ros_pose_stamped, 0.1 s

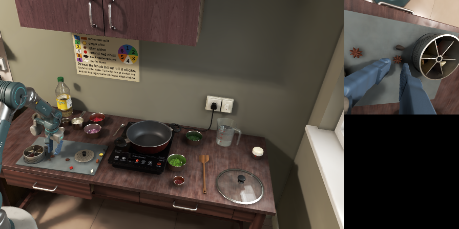R 589 -173 49, 10 17 -98, 52 83 19, 26. Base. Camera -802 -441 1142, 81 -24 -54, -25 -97 5
pose: {position: {x: 0.5890, y: -0.1733, z: 0.0491}, orientation: {x: 0.272, y: 0.957, z: 0.094, w: 0.027}}
gripper: {position: 0.0256}
base: {forward: 0.0000, left: 0.0000, turn_left: 0.000}

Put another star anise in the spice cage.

pose: {position: {x: 0.5808, y: -0.1646, z: 0.0352}, orientation: {x: 0.268, y: 0.958, z: 0.095, w: 0.025}}
